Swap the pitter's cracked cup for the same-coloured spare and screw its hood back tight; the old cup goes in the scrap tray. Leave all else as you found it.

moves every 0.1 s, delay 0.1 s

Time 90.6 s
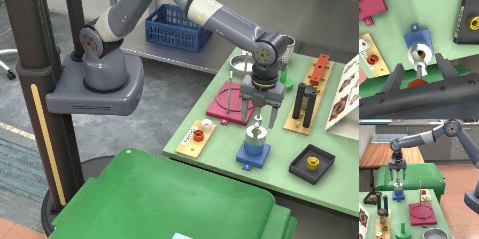C539 R552697490498600500598502480066e489610540

R499500501500446499500
R499500502501445499500
R499500501501446500500
R499501501500446500500
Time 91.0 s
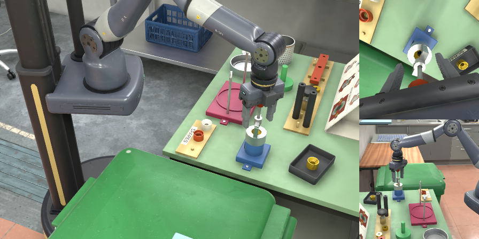C539 R552697490499600500582501558066e489610540

R500501501500448500500
R499500502500458500500
R499500502500469500500
R499500501500483500500
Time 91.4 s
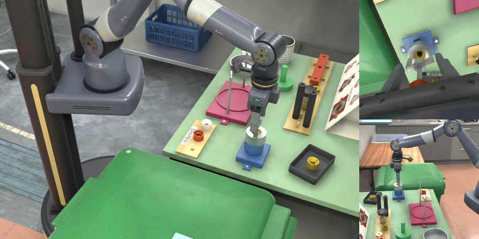C539 R553697490499600500528501596066e489610540

hold
hold
hold
R499500502500500500478
hold
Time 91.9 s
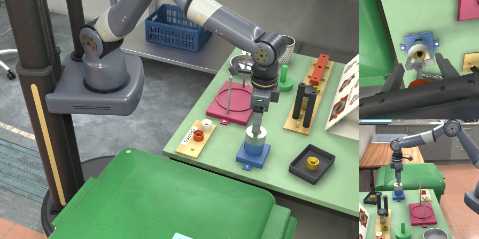C539 R553697490499600500526500597063e489610540

hold
hold
hold
hold
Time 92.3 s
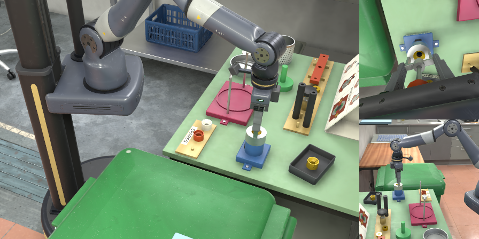C539 R553697490499600500526500597055e489610540

R499501501500504499500
R499501501500509499500
R499501501499520500500
R499501501499536500500
R499501501499547500500
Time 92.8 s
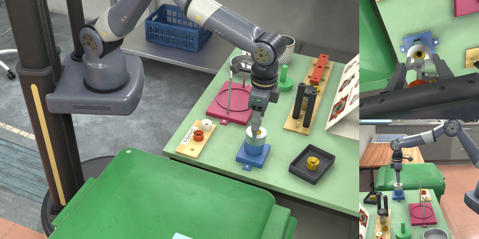C539 R553697490499600500556500583055e489610540

R499501500499550500500
R498501500499551501500
R498501500499551501500
R498501501499551501500
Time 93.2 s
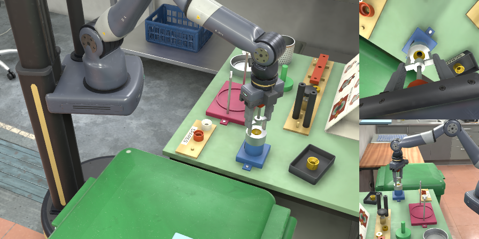C539 R553697490499600500595501532055e489610540

R498501501499551501500
R498501501499551502500
R498501501499551502500
R498501501499551502500
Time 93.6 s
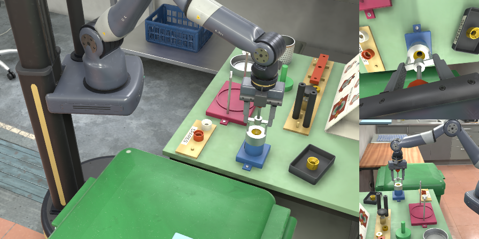C539 R553697490499600500590501456055e489610540

R498501501500551502500
R498501501500551502500
R498501501500551502500
R498501501500545502500
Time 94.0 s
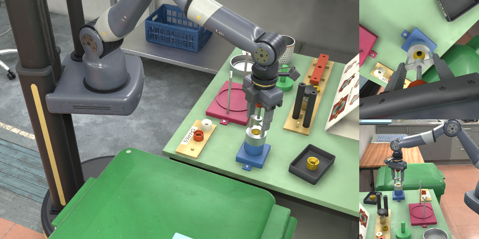C539 R553697490499600500535500406055e489610540

R498501501500536501500
R498501502500525501500
R498500502501516501500
R498500502501510501500
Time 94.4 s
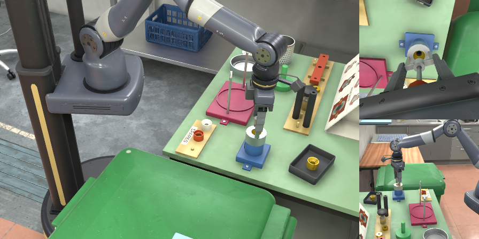C539 R553697490498600500485500401055e489610539

R498500502500508500500
R498500502500506500500
R498500502500504500500
R498500502500504500500
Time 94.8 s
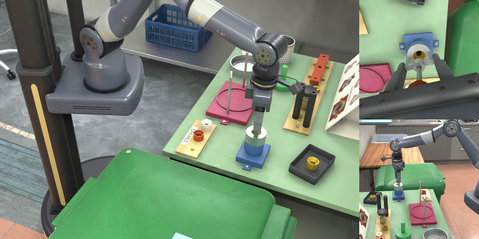C539 R553697490498600500477500403055e489610540

R498500502500504500500
R498500502500503500500
R498500502500503500500
R498500502500504500500
